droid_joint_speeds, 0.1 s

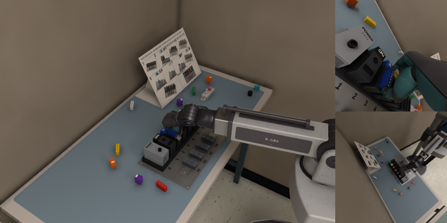R joints 6 86 34 -31 -56 17, 644 -144 112, -12 -35 -93, 94 -33 0, 22, tips 14 17 121, 15 77 123, 7 33 70, -8 29 64, -17 31 56. Torso joints 698. Base. Camera 422 902 1142, 18 -74 -65, -97 -25 1

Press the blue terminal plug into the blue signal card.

[-0.04, -0.06, 0.003, -0.18, 0.01, 0.20, 0.92, 0.002, 0.020, 0.000, 0.001, -0.009, 0.001, 0.000, 0.000, 0.000, 0.000, 0.000, 0.000, 0.000, 0.000, 0.000, 0.000, 0.000, 0.000, 0.00]
